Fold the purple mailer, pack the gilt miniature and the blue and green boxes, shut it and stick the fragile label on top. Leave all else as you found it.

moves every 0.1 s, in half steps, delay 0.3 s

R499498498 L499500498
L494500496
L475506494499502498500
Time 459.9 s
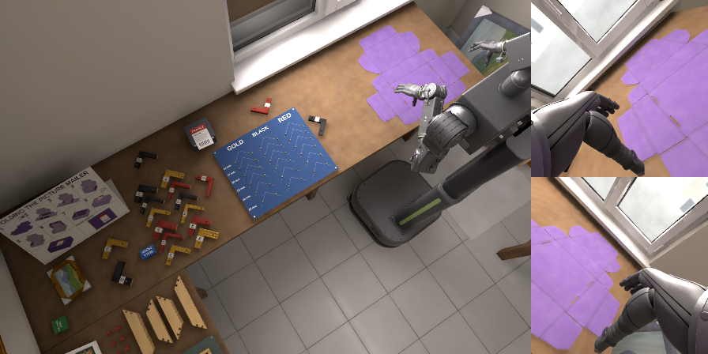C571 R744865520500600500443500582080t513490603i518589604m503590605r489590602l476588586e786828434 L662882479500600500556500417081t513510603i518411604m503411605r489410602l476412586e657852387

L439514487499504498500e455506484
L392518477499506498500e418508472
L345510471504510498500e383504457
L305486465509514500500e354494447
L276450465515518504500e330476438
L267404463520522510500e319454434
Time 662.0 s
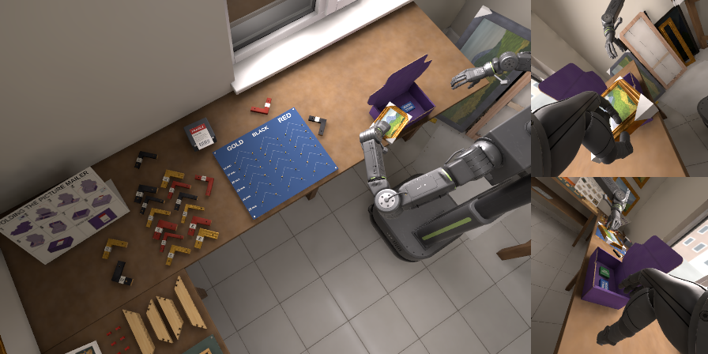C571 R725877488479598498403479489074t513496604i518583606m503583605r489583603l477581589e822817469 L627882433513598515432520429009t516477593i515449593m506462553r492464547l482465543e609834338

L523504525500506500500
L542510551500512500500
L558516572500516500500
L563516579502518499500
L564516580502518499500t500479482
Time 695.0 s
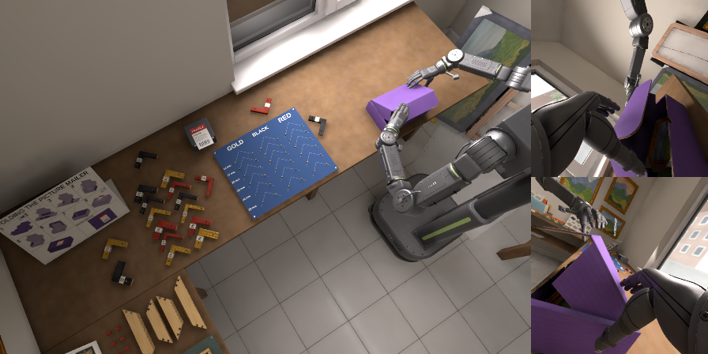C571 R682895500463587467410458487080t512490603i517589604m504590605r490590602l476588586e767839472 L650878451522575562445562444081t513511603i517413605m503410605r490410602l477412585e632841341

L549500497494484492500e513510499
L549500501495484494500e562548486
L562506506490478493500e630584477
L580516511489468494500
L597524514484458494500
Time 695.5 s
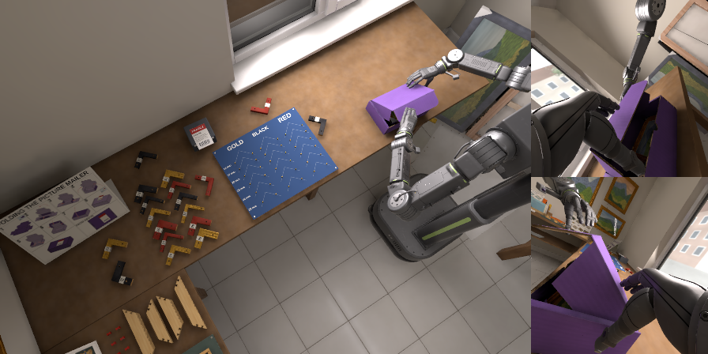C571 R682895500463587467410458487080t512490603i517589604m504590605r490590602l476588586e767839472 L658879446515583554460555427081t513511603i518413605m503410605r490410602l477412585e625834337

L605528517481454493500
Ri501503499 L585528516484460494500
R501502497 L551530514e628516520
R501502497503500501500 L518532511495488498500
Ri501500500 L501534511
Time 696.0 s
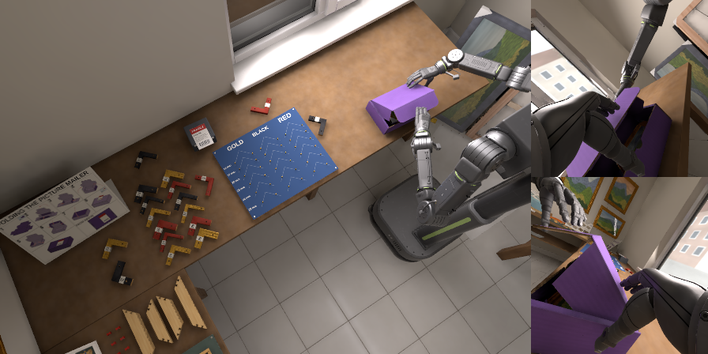C571 R682895500463587467410458487080t512490603i517589604m504590605r490590602l476588586e767839472 L675882448509586550479551416081t513511603i518413605m503410605r490410602l477412585e662851333

R498500496i501499500 L493534512
R500500496502502499500i501498500 L491532513
R502502495502502499500 L492532515
R502502495504502500500i500498501 L489530518r499502501
R502502495 L488528521r499503501
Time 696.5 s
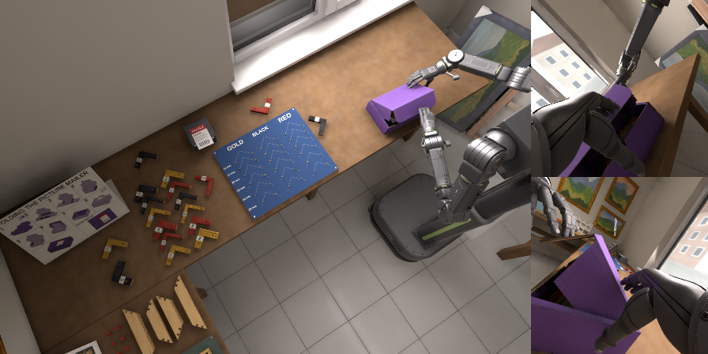C571 R682896500463587468411457487080t512490603i518591603m504590605r490590602l476588586e767839472 L681888451505588547490547412081t513511603i518413605m503410605r490409602l477412585e677854337

Ri500496502 L484524523
L487518519
R501502497i501495502
Ri501495502 Lr498501500
Ri501494502
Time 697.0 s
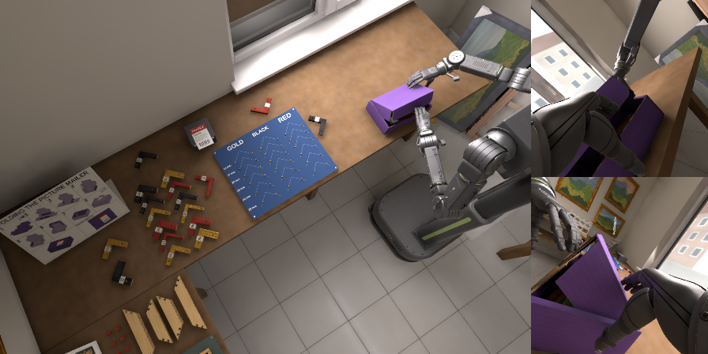C571 R682896499462588470410457488080t512490603i517592603m504590605r490590602l476588586e769839472 L679894455505588547489547413081t513511603i518413605m503410605r490410602l477412585e674856341

L500500500r498500500
Ri501493503 Lr498499500
R500502496502500499500 L499502498
R503506492506504499500i501492503 L496512497500504500500r498498500
R505512487511508499500i501492503 L495522494500506500500
R508518483515512500500 L493528490500506500500
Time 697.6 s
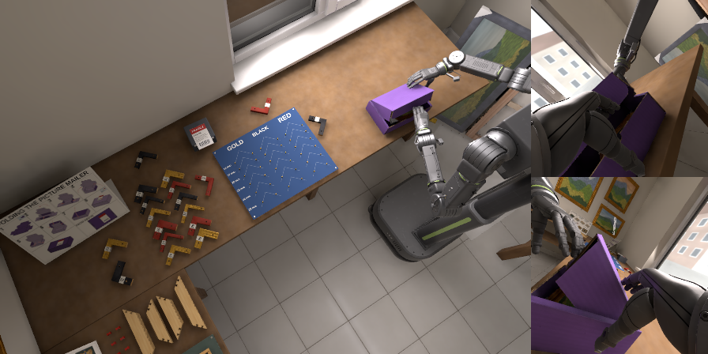C571 R683896499462588470411457488080t512490603i517592603m504590605r490590602l476588586e769840471 L678896457505588547489547412081t513511603i518413605m503410605r490412602l477412585e673856343

R508520483518512500500 L495530489r498497499
R507522481518512500500 L498532490
R506522484518510500500i501491503 L499530489500502500500r498496499
R505520487 Ll500501501
Ri502490503 L500510496r499496499l499500500
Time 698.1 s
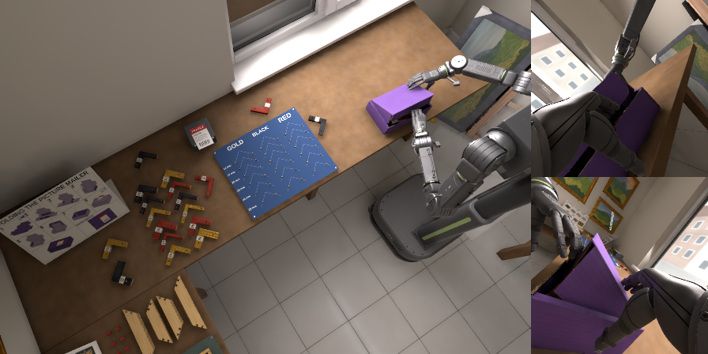C571 R683898498459589480410457490080t512490603i517591603m504590605r490590602l476588586e774841469 L677900455506588547487547413081t513511603i518413605m503410605r489412603l477412585e668856343

Ri502489504 Lr499496498l499500500
Ri502488504
Rm500499501 Lr499495498l499498499
Ri501487504
Ll499497498
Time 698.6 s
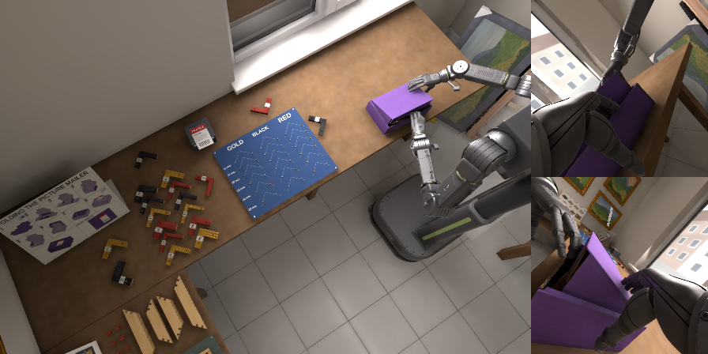C571 R684899497457590488411456492080t512490603i518592603m503591605r490590602l476588586e777843466 L677904454507588547486547413081t513511603i518413605m503410605r489411602l477414587e665856343

R502510495503500496500i501487504m500498500 L496490491496502500500m501501500r500495499l499497498
R502512495505500497500 L490474478492506502500r500495499
R502514495507502497500i502487504 L483458468486508502500
R504514494507502497500i501487504 L478444468484510503500l499496498
R504516494507502497500 L477434473480510505500m499500500l499497498
R504516494508502498500i501488503 L476426482478510504500l500499500
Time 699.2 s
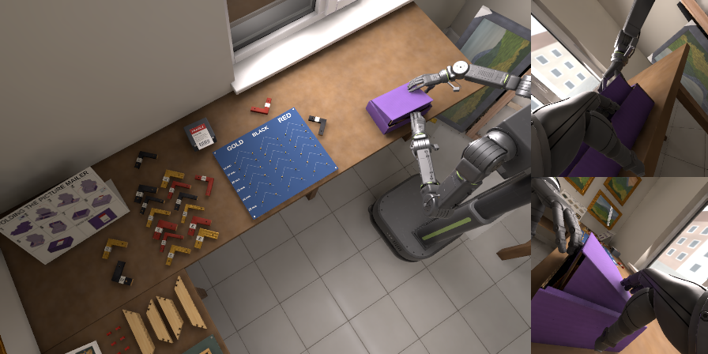C571 R684900497457590489411456491080t512490603i518590604m503590605r490590602l476588586e777843465 L676902452507589544484545412081t513511603i518413605m504410605r490410602l477413586e665855342

R503512496508502498500m500501500 L472440502478508504500r499500500e476502520
R505510496i500490503m500501500 L464468528482508504500r500503501e469508547
Ri500490503 L459496545486508504500
R503508496504500498500i500490503 L457514553488506503500r501503501
Ri500490503 L467526542490504502500
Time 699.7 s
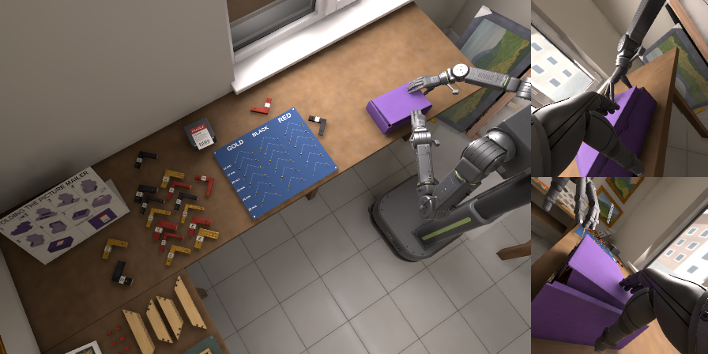C571 R684902496457590494410456491080t512490603i519587605m503589605r490590602l476588586e778844464 L671890449507595531477532408081t513511603i518413605m503410605r489407601l477412586e660853340

L482534522
R504506498 L495538504
R504506498503502496500i500492502m500499500 L502540495
R501508497 L504542489
L504544489
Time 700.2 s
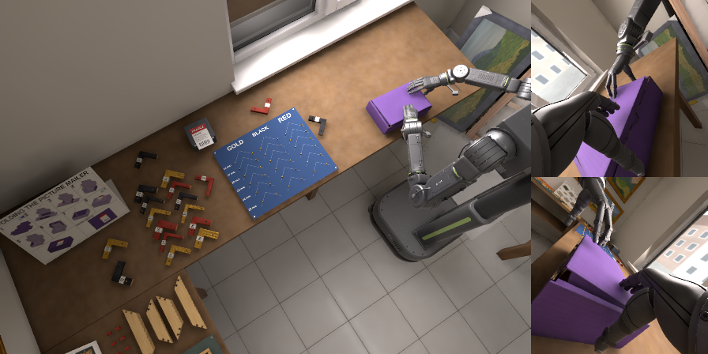C571 R684902496457590496410456491080t512490603i518587605m503590605r490590602l476588586e779844463 L664894457506597523473524407081t513511603i518413605m503410605r490410602l477413586e653855351

Ri500493502 L504538489
L504534494m501503501
Ri501494502 Li500503501m501506502
Ri501495502 Li500505502m502508503
Li501506502m502509504
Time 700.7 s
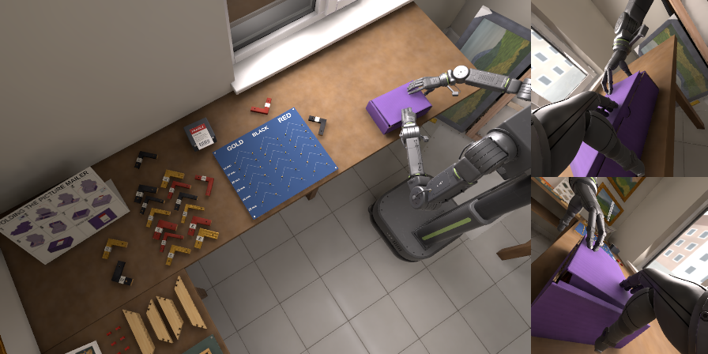C571 R684902495457590497410457491080t512490603i517587605m503590605r490590602l476588586e779844463 L665899455507596527474528407081t513511603i517407603m502405603r490410602l477413586e653855350

Li501507503m502511504
Ri502495501 Li501508503m503512505r500502500
R501502502 L504518498i501508503m503513505
R501484502e516488515 L504502498m503513504
R503462501e528478522 L500482500487504501500i501509503m503514504
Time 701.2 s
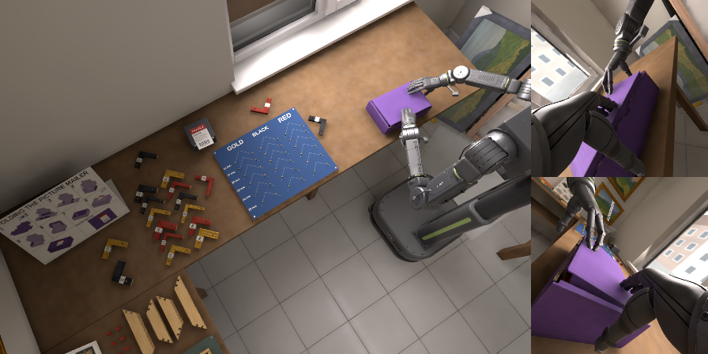C571 R684902495457590497410457491080t512490603i517588605m503590605r490590602l476588586e779845463 L665900455507596529474530408081t513511603i517407603m502405603r490409602l477413586e653855349

R506446493502502499500i501498500e540470523 L487468500488512503500i501509503m503515503r500499500
R509438476500506500500i500504499 L468462497489520505500m503514503
R519450441501514502500i500508498 L443470496491532504500i500502501m501509501
R528468408499520503500i499508498 L421480497491540504500i499496499m499495499e392456537
R532482384498526505500e577502448 L407490499493546503500i499495498m498491498e395452545
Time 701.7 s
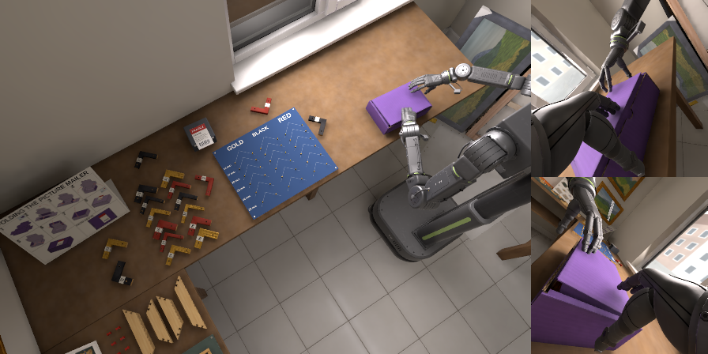C571 R684897496458591498410458492080t512490603i518580607m503589605r490590602l476588586e783842466 L664897456507597525471525408081t513511603i518415606m505416607r490410602l477413586e652855350

R530486371497528508500e569540388 L403494501493548503500m498491498
R524490367497530508500e549572327 L402494502494548505500
R515496372498534505500 L403494501494548505500i500497499
R492512384499538503500 L403494501495550504500
R469526395501542502500 L406496502495548503500
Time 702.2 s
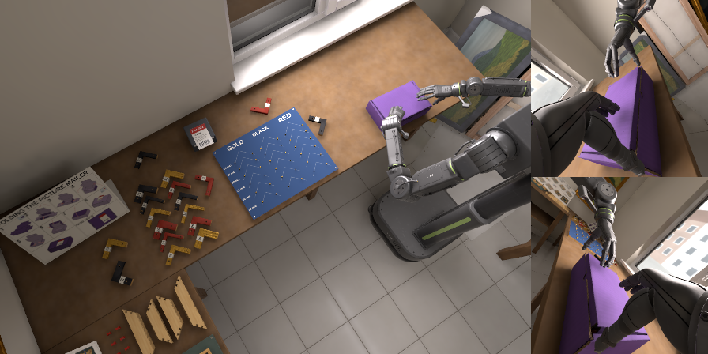C571 R689891476456590504410456506080t512490603i517587605m503589605r490590602l476588586e797840459 L648894456510598516445519419081t513511603i517414605m504412606r490410602l477413586e633847357

R444538405500542500500 L417506501495544503500
R429544410500540500500 L433516503496536502500e479472567
R424548418500536500500 L458526500e485478549
R428548430500532500500e378486363 L478530499499510503500e493488532
R446544459e412490424 L493532499
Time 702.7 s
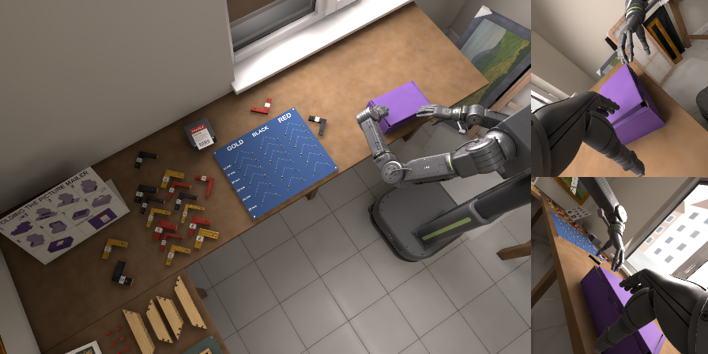C571 R684894454455588515417453528080t512490603i517587605m503589605r490590602l476588586e792854416 L629894456512599509421515441081t513511603i517412605m503411606r490410602l477413586e623840370

R466538485e446500479 L500528500
R485524500e476506505
R495514504e490506507 L504516500
Re495502504
Lm499502501
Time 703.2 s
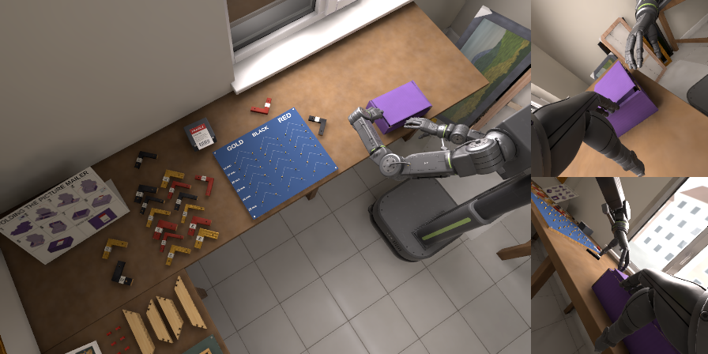C571 R672903445458588522422453542080t512490603i517587605m503589605r490590602l476588586e771854392 L624899456512599509417515447081t513511603i517412605m504409604r490410602l477413586e622837377

Lm499503502
R501500502
R500500504
R499500507e499504507
R497500512e499506512 Lm499504503
R497498512499502498500e500506513
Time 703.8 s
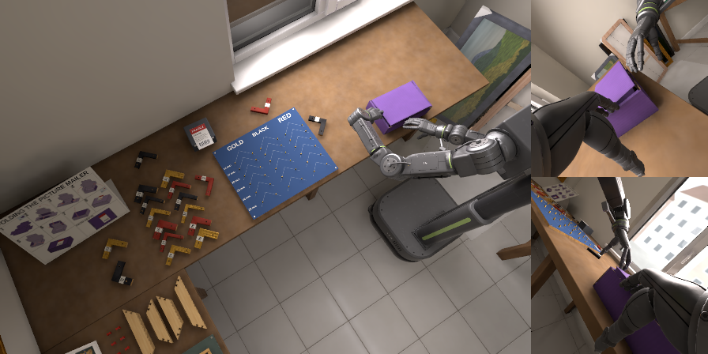C571 R671904445458588522422453542080t512490603i517587605m503589605r490590602l476588586e770854393 L624900456513599510417516447081t513511603i517412605m504409604r490410602l477413586e623837377

R496498515
R498498514
R498500514500500500500 Lm499504502
R498500514
R497500512r498501500
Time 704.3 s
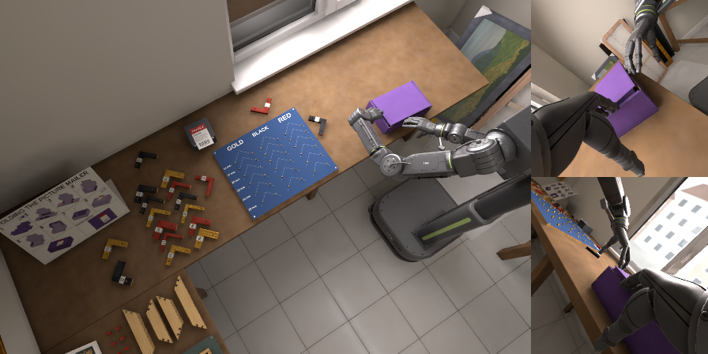C571 R671904447459588522422453542080t512490603i517587605m503589605r490590602l476588586e770855395 L625899456513599510417517447081t513511603i517412605m504409605r490410602l477413586e622838377

R501500502 L501500502500500500500m499505502
R502502499r497504499 Lm500505503
Rr497504499 Lm500506502
hold
Rr498503499 L502502499
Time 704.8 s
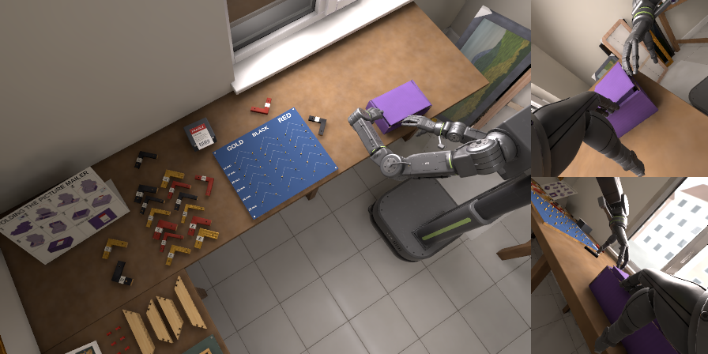C571 R670904448459588523423453542080t512490603i517587605m503589605r491587603l476588586e770856397 L625899456514599510417517447081t513511603i517412605m503409605r490410602l477413586e623838377

hold
hold
R501500502r499503500 L502504499m500505500
L502508499
R500500504 L502510499
Rr499503499e501504511
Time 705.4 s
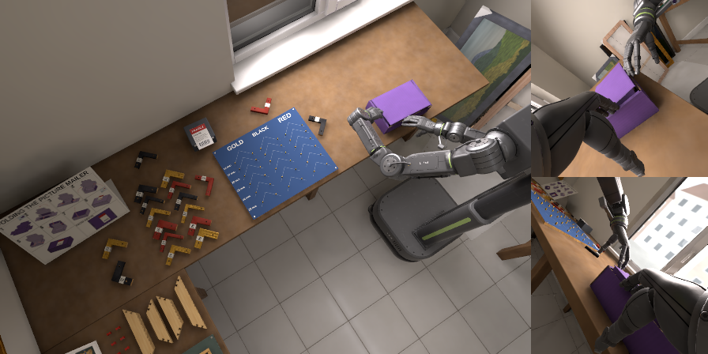C571 R670904448459588522422453542080t512490603i517587605m503589605r489589602l476588586e770856397 L625899456514598511417518447081t513511603i517412605m503410606r490410602l477413586e622838377

R498496505
R498490505r499504498
R498482505e508502512
R498478505r499505498e508502512
R500476504e508502512
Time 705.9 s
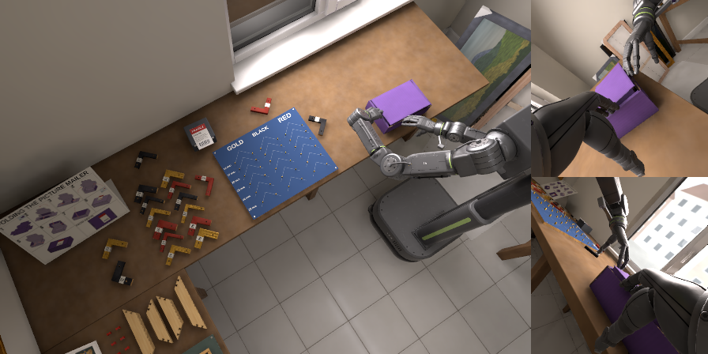C571 R670904448459588523422453542080t512490603i517587605m503589605r489589603l476588586e770856398 L625900456514598511417518447081t513511603i517412605m503410605r490410602l477413586e623838377

R500476504r499505499
R498476505r499505499
R498478505
R498480505 Lm501506501
hold
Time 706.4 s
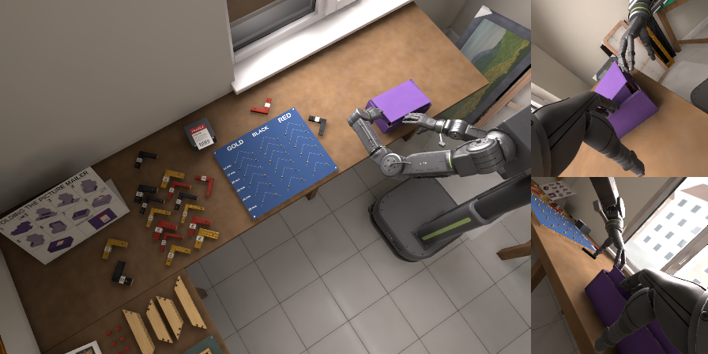C571 R670899449459588523422453542080t512490603i517587605m503589605r490590602l476588586e772856399 L624900456514598511417518447081t513511603i517412605m503410605r490410602l477413586e623838377

hold
hold
hold
R505506497500496500500 Lm500507502
R509514496500494500500r499503498
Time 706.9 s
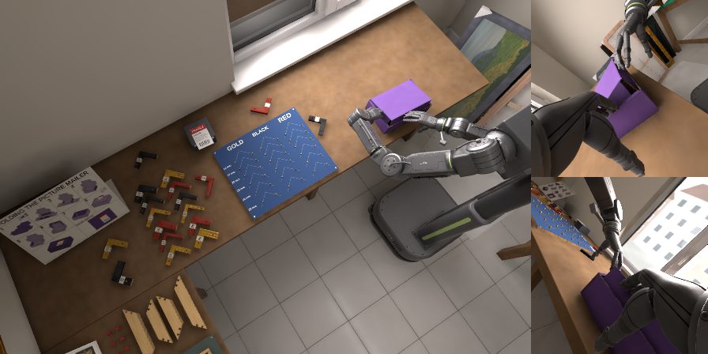C571 R669897450459588523422453542080t512490603i517587605m503589605r490591602l476588586e772856400 L624900457514598511417518447081t513511603i517412605m503410605r490410602l477413586e623838377

R509524496
R507528497r499500500
R503524501r500498501
R500514504r501497501 Lm500507502
R497500508r501497501
R496488511
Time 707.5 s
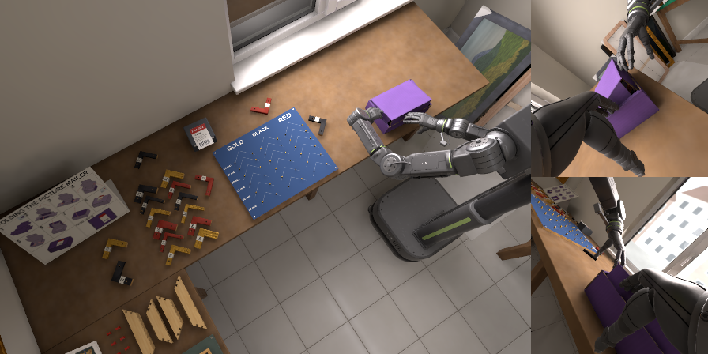C571 R670900449458588522421453540080t512490603i517587605m503589605r489593601l476588586e774857402 L624900457515598511417518447081t513511603i517412605m503410605r490410602l477413586e623838377

R494470511
R495456513
R493446514
R492444517r498504499
R490444520r497505499
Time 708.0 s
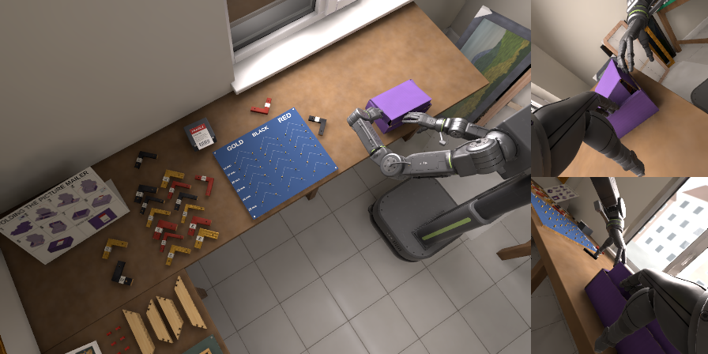C571 R670900451458588521421453540080t512490603i517587605m503589605r491587603l476588586e773857403 L624900457515598512417518447081t513511603i517412605m503410605r490410602l477413586e623838377

R487444524r497506499 Lm501508502
R486446526r496506499
R487448528r497506499
R489452523e493506536
R493458514r498504498e503506540
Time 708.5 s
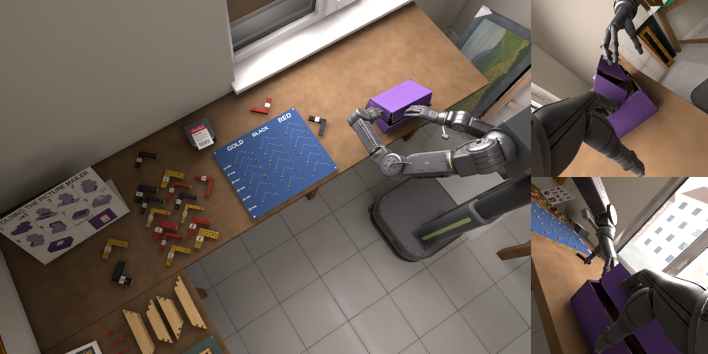C571 R668888454458588522421453540080t512490603i517587605m503589605r491588603l476588586e773857406 L625900456514598512417518447081t513511603i517412605m503410605r490410602l477413586e623838377

R499460503e510504540
R504460494e513502533
R512460483496504497500r499501500e512500512
R520460473495512494500r501498501e508498489 L503508496
R533464462492524488500r502497501e506496466
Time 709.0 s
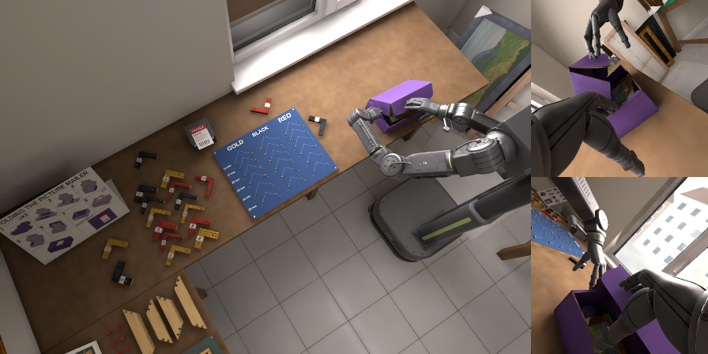C571 R666879457458588522421453540080t512490603i517587605m503589605r488592601l476588586e772859412 L624900457515598512417519447081t513511603i517412605m504410605r490410602l477413586e623838377

R544470457491534485500e507494455
R556484463488540484500e510492456
R562494471485544483500r500499500e513494465
R562502478485546483500e512494479 Lm500508501
R560506481486544484500e507494477
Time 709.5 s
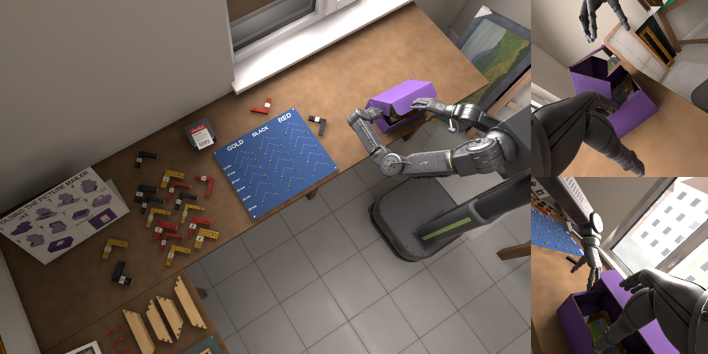C571 R671872452466591522424459550080t512490603i517587605m503589605r489591602l476588586e774858410 L624900457515598512417519447081t513511603i517412605m504410605r490410602l477413586e623838377

R544506486490532489500e503496479
Re500498485
Lm500508501
hold
hold
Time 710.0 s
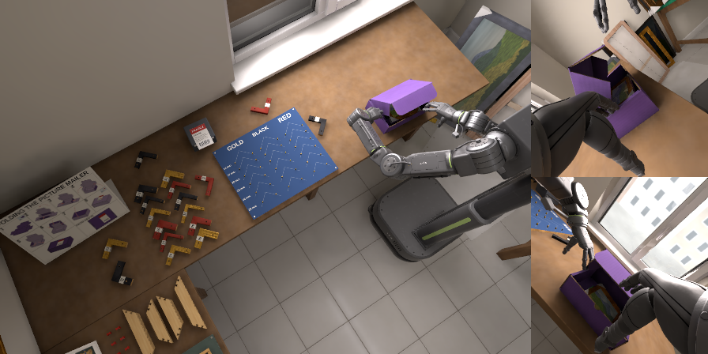C571 R683872447482596521438472574080t512490603i517587605m503589605r489590602l476588586e776857404 L624900457515598512417519447081t513511603i517412605m503410605r490410602l477413586e623838377

R503500501499500498500 Lm501509502
hold
R510522507497508499500
R520562515496522497500
R523596531494528496500e504496494
R515616546496526495500e502506532 Lm500509502
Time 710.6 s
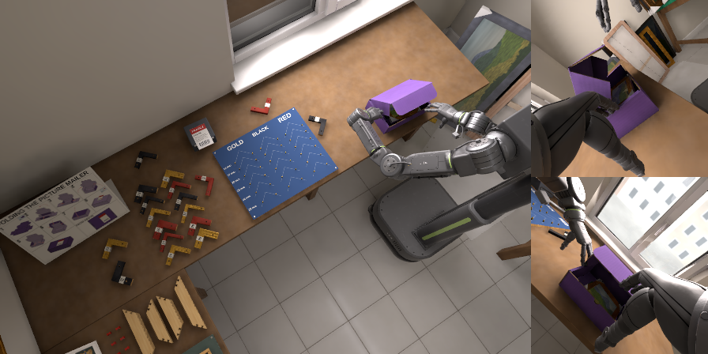C571 R684872447484597520440474576080t512490603i517587605m503589605r489590602l476588586e776857403 L624900457515598512417519447081t513511603i517412605m503410605r490410602l477413586e623838377

R499614560496518497500e494514573
R486602570e488516596
R477588573e479512607
R470574573e469508594
R470562567e465504572
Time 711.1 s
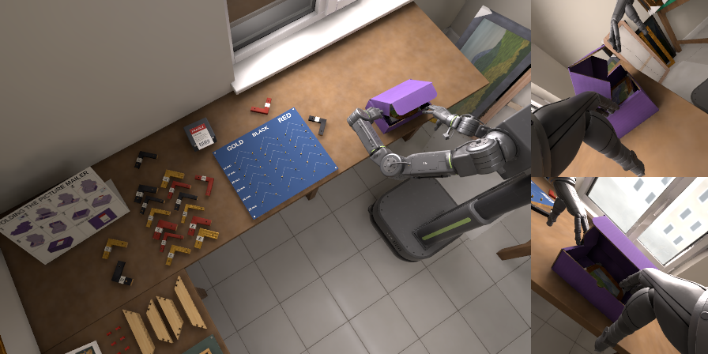C571 R687890453489597519452478585080t512490603i517587605m503589605r489590602l476588586e776857406 L624900456515598512417519447081t513511603i517412605m503410605r490410602l477413586e623838377

R472552557
R475544547 Lm500510501
R479536536
R488528526
hold
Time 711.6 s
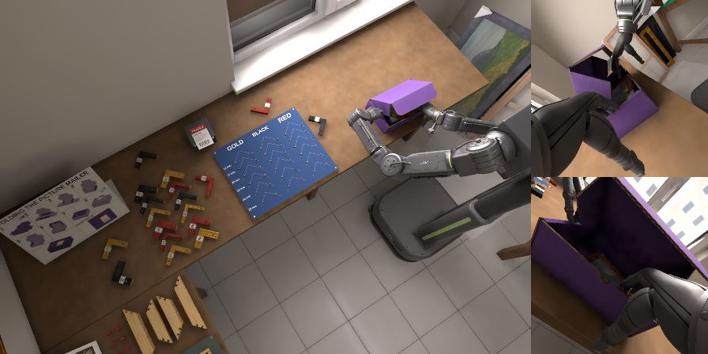C571 R681905467490598519453478586080t512490603i517587605m503589605r489590602l476588586e771859423 L624900457515598512417519447081t513511603i517412605m503410605r490410602l477413586e623838377

hold
Lm500509502
hold
hold
R500502500
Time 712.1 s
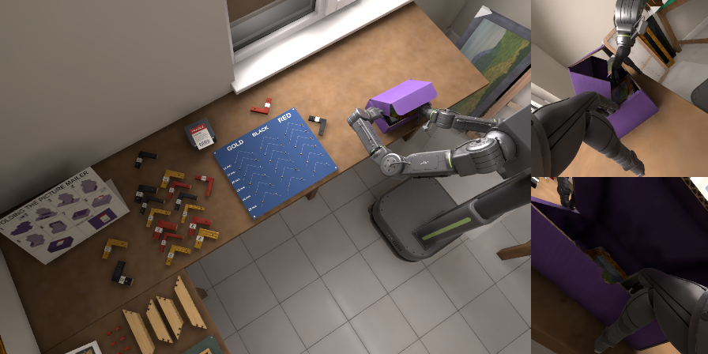C571 R678911472490598519453478586080t512490603i517587605m503589605r489590602l476588586e767859426 L625900457515598512417519447081t513511603i517412605m503410605r490410602l477413586e623838377

R499506503 Lm501510502
R498508505
hold
R499506503
R500506500
R500506500
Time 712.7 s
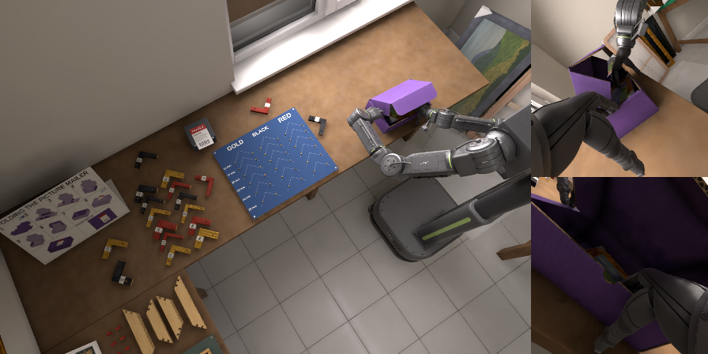C571 R678912473490598519453478586080t512490603i517587605m503589605r489590602l476588586e766859427 L624900457515598512417519447081t513511603i517412605m503410605r490410602l477413586e623838377

R500506500
R499506503
R496506506 Lm500510502
R494506511i500502499
R493506512
